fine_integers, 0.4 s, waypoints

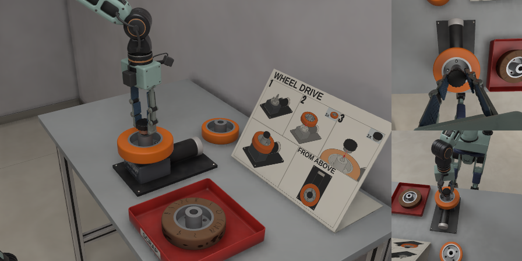R 560 -19 173, 1 0 -100, 39 -92 0, 48. Base. Camera 237 -1091 779, 36 79 -49, 91 -41 0
56024,-1897,17314,30790,6170,83,4759,0,0,0

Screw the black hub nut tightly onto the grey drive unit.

55960,-1778,17399,30401,7910,100,5824,4,1,0
